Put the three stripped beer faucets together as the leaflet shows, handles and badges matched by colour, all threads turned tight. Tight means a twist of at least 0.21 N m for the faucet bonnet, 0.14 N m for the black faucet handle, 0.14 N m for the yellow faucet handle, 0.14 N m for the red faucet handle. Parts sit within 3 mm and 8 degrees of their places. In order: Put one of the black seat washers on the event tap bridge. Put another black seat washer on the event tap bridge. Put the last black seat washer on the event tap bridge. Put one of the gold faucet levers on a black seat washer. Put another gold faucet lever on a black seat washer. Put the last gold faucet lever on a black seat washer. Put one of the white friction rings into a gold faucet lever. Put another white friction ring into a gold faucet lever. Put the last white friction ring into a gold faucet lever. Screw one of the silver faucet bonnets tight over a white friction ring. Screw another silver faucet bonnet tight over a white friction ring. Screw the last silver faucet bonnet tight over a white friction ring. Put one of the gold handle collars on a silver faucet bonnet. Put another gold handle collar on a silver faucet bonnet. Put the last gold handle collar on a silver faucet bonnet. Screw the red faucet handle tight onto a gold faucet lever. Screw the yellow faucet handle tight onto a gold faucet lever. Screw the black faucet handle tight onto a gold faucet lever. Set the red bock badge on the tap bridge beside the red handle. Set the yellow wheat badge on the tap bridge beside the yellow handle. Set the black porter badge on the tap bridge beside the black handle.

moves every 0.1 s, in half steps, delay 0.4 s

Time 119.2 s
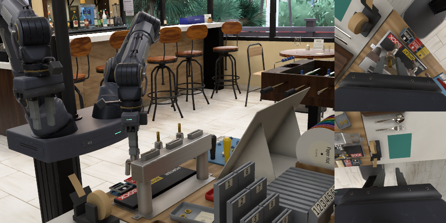C514 R424566493500600500437500423030e385485557 L474601536500600500524500597031e485515609

L500498503500524500500
hold
hold
hold
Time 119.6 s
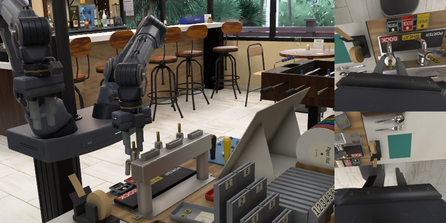C514 R424566493500600500437500423030e385485557 L474601536500600500583500555031e489518609

hold
hold
L500500503500452500500
L500498503500402500500
L497496503500384500500
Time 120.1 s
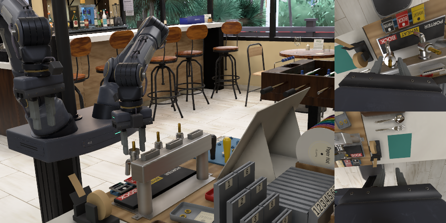C514 R424566493500600500437500423030e385485557 L475601536500600500589500546042e490518609

L497498503500384500500
L500500503500384500500
L500498503500384500500
L500498503500384500500
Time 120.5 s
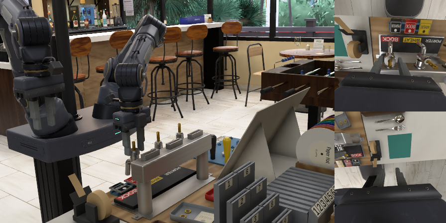C514 R424566493500600500437500423030e385485557 L475601536500600500559500581042e488517609

L500498503500382500500
L500498503500386500500
L499498504500386500500
L499498504500384500500
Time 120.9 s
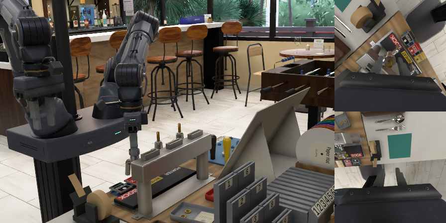C514 R424566493500600500437500423030e385485557 L475602536500600500475500597042e482513608

L500498503500386500500
L500498503500384500500
L500498503500384500500
L500500503500386500500
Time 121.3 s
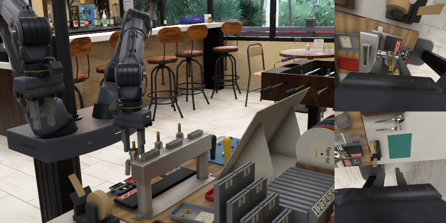C514 R424566493500600500437500423030e385485557 L475601536500600500410500543042e476510608

L500500503500386500500
L500498503500384500500
L499498501500386500500
L500498503500388500500e460504491
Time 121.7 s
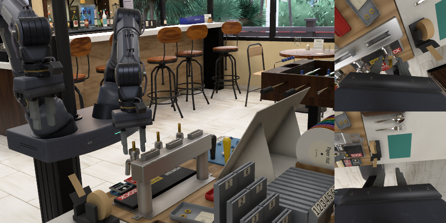C514 R424566493500600500437500423030e385485557 L475601536500600500409500458042e468508607

L500498503500384500500
L497498503500384500500
L499498504500384500500
L500498503500386500500
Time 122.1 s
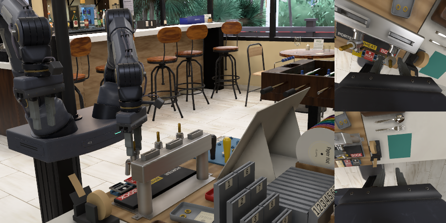C514 R424566493500600500437500423030e385485557 L475602536500600501474500403042e461508605

L500500503500384500500
L500498503499384499500
L500498503499394499460
L500498503500434500460
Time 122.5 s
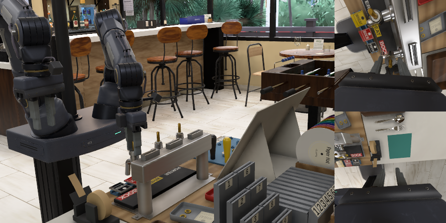C514 R424566493500600500437500423030e385485557 L475601536500600501557501418042e453509604

L500498503500478500460
hold
L499500504500500500500
L500500503500500500468
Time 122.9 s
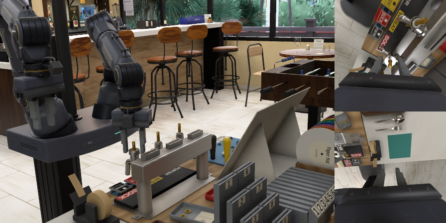C514 R424566493500600500437500423030e385485557 L474601536500600500599500485042e446511602

hold
hold
hold
hold
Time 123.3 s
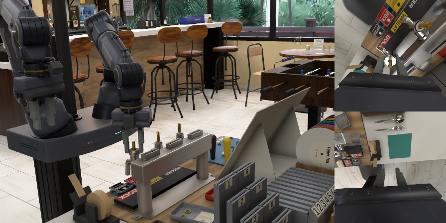C514 R424566493500600500437500423030e385485557 L475601536500600500599500489031e445511602

L500500503500548500500
L500500503500598500500
L500500503500614500500
L500500503500614500500
L500500503500612500500
L500500503499616501500
L500500503499616501500
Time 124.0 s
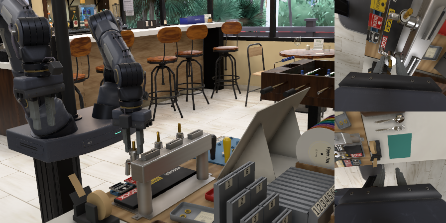C514 R424566493500600500437500423030e385485557 L475601536500600500583500444031e448510603

L499500504500614500500
L499500504500612500500
L499500504500612500500
L499500504500616500500
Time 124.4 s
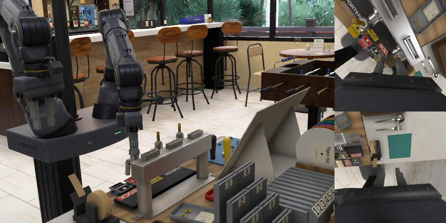C514 R424566493500600500437500423030e385485557 L475601536500600500510500401031e456509604

L499500504500616500500
L499500504500618500500
L499500504500614500500
L499500504500614500500
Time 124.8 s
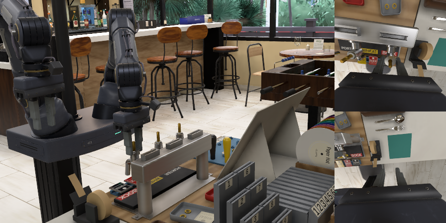C514 R424566493500600500437500423030e385485557 L475602536500600500432500427031e464508606

L499500504500616500500
L499500504500616500500e524512500
L500500503500618500500
L500500503500614500500
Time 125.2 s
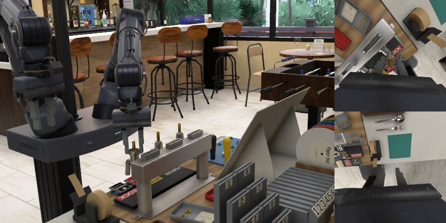C514 R424566493500600500437500423030e385485557 L475602536500600500400500506031e471509607

L500500503500614500500
L500500503500614500500
L500500503500616500500
L500500503500614500500
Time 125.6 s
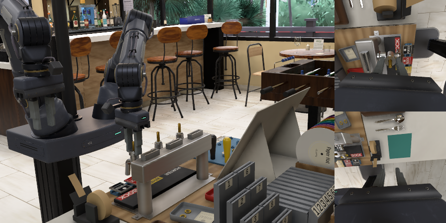C514 R424566493500600500437500423030e385485557 L474602536500600500442500581031e477511608

L500500503500614500500
L500500503500614500500
L500500503500608500511
L500500503500568500500
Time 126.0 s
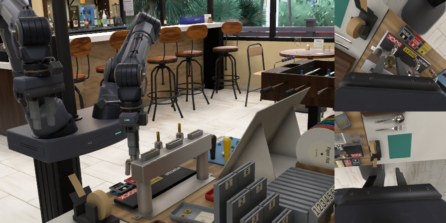C514 R424566493500600500437500423030e385485557 L474602536500600500525500597031e483514609

hold
hold
hold
L500498503
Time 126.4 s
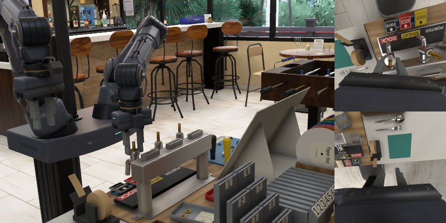C514 R424566493500600500437500423030e385485557 L474602536500600500587500549031e489518609

hold
hold
hold
L499498504500454500500
L499498504500406500500
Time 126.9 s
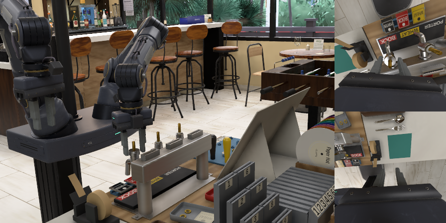C514 R424566493500600500437500423030e385485557 L475602536500600500589500546042e489518609

L499498501499388499500
L499498501499388499500
L500498503500388500500
L500498503500390500500
L500498503500386500500
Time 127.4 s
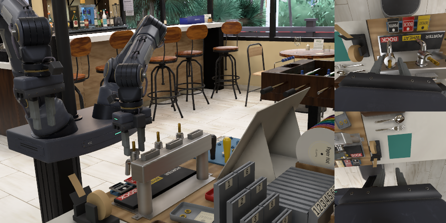C514 R424566493500600500437500423030e385485557 L475602536500600500567500574042e487517609

L500498503500388500500
L500498503500388500500
L500498503500390500500
L500498503500388500500
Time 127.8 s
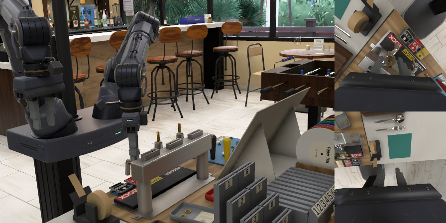C514 R424566493500600500437500423030e385485557 L475602536500600500489500599042e482513608

L500498503500388500500
L499498504500388500500
L499500504500386500500
L500500503500390500500
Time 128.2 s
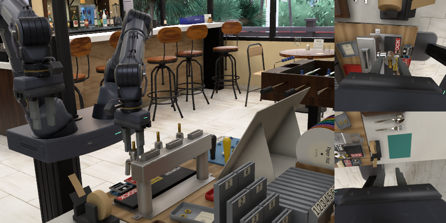C514 R424566493500600500437500423030e385485557 L475602536500600500419500558042e475511608

L500498503500390500500
L499498501500390500500
L499498501500398500460
L500498503499434499460
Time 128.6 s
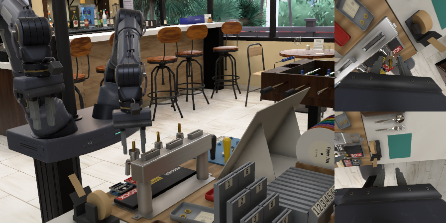C514 R424566493500600500437500423030e385485557 L475602536500600500403500476042e469509607

L500498503499476499460
hold
hold
L500498503500502500469
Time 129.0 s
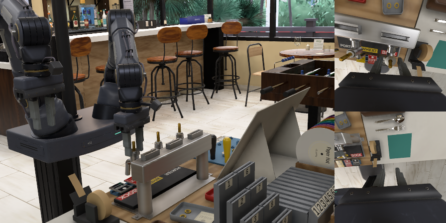C514 R424566493500600500437500423030e385485557 L474602536500600501451500413042e462509605

hold
hold
L500498503500544500500
L500498503500590500500
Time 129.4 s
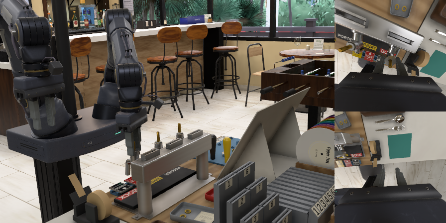C514 R424566493500600500437500423030e385485557 L475602536500600500461500408031e461508605

L500498503500604500500
L500498503500606500500
L500498503500606500500
L500498503500604500500
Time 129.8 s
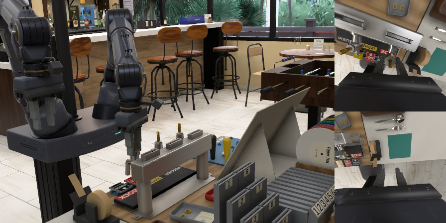C514 R424566493500600500437500423030e385485557 L475602536500600500448500415030e462508606

L500498503500606500500
L500498503500606500500
L500498503500606500500
L500498503500604500500
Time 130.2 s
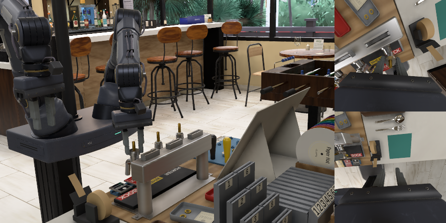C514 R424566493500600500437500423030e385485557 L475602536500600500402500478030e469509607

L500498503500600500500
L500498503500594500500
L500498503500580500500
L500498503500566500500
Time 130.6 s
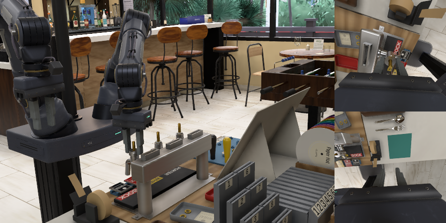C514 R424566493500600500437500423030e385485557 L475602536500600500417500555030e476511608

L500498503500558500500
L499498504500556500500
L499498504500556500500
L499498504500554500500
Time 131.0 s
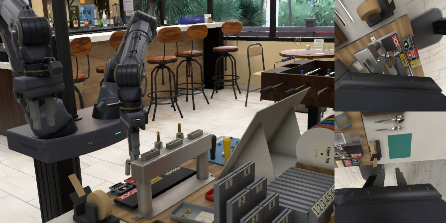C514 R424566493500600500437500423030e385485557 L475602536500600500470500595031e481513608

L499498504500554500500
L499498504500554500500
L499498504500556500500
L499498504500552500500
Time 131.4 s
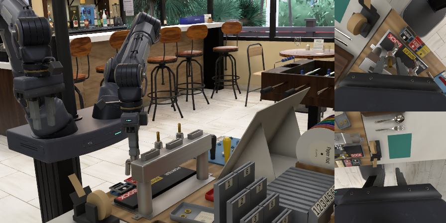C514 R424566492500600500437500423030e385485557 L475602536500600500511500599031e484514609

L500500503500532500500
hold
L500500503500502500500
hold
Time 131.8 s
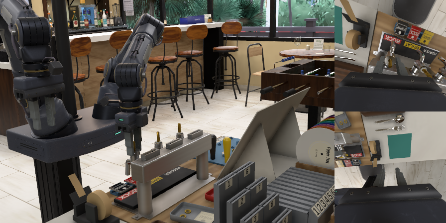C514 R424566493500600500437500423030e385485557 L475602536500600500549500587032e486516609

L500500503500500500511
hold
hold
hold
L500498503
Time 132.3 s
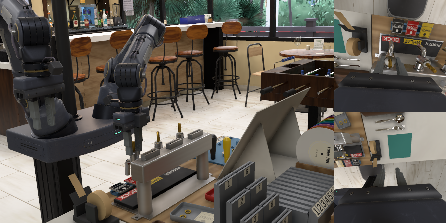C514 R424566493500600500437500423030e385485557 L475602536500600500561500579030e487517609

hold
hold
hold
L499480504
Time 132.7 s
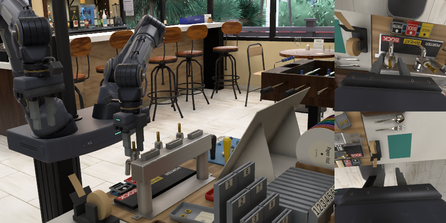C514 R424566493500600500437500423030e385485557 L475602536500600500561500579042e487517609

L500460506
L505442510499498501500
L515434519500492500500
L543444546500476500500
L565464571500462500500
L582480588500454500500
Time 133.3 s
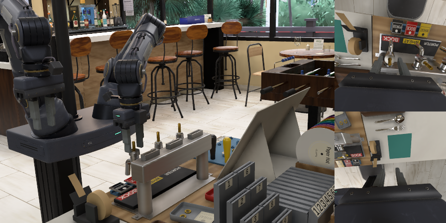C514 R424566493500600500437500423030e385485557 L475598536500600500561500579042e487515610

L588492594500452500500
L589500595500450500500
L588506597500450500500
L587514595501452501500
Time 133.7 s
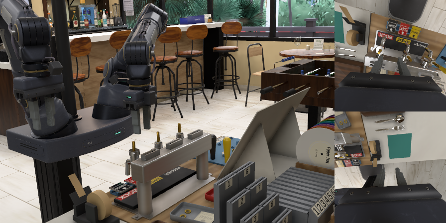C514 R424566493500600500437500423030e385485557 L483587545500600500547500588042e491506621

L588518597501450501500
L587520592500452500500
L588526594501450499500
L588532594501450499500
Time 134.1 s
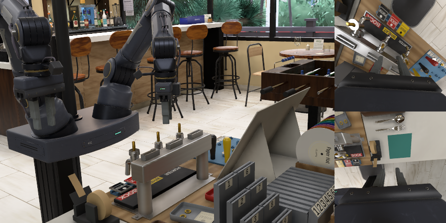C514 R424566493500600500437500423030e385485557 L505587568500600499506501600042e498497643

L587536592500450500500
L582540588500452500500
L581546587500452500500
L579556586500450500500
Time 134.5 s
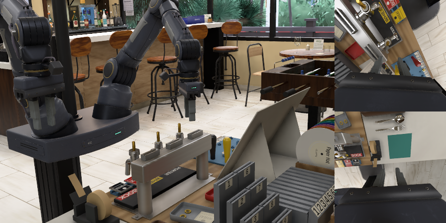C514 R424566493500600500437500423030e385485557 L521591586500600500474500596042e500496652

L573566578501452499500
L559582566501452499500
L546594551500456500500
L527592529500472500500e538548475
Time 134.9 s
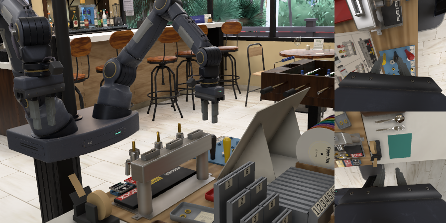C514 R424566493500600500437500423030e385485557 L540601606500600500440500580042e504498660

L508582512
L499558501500498497500
L499536501500500497500
L497516500
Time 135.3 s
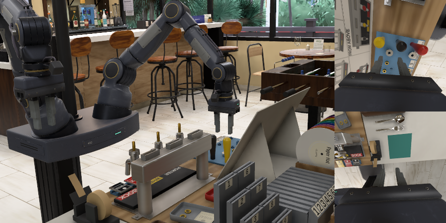C514 R424566493500600500437500423030e385485557 L553619620499600500415499553042e513506660

hold
hold
hold
hold
